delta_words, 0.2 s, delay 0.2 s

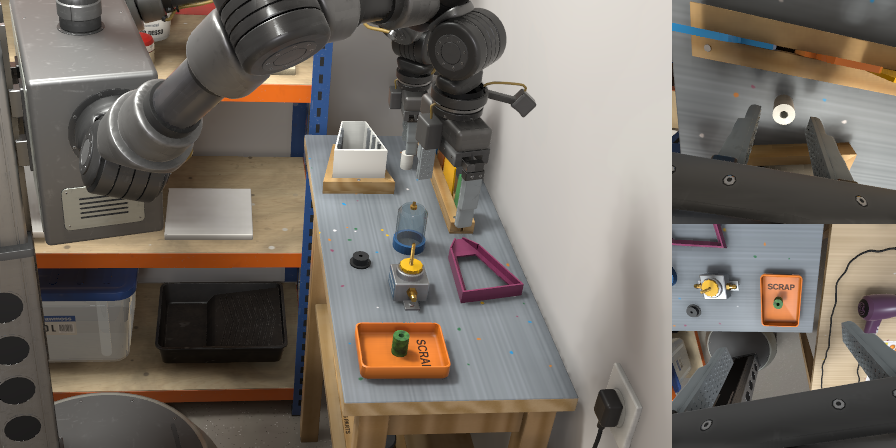R 185 634 1041, 0 100 0, 34 0 -94, 110. L 203 868 1610, 4 100 0, 6 0 -100, 46. Base. Camera 926, 4 55 83, 100 -7 0

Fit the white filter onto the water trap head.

R left 1 L left 1 down 5 near 1 tipaway 0 B500500500
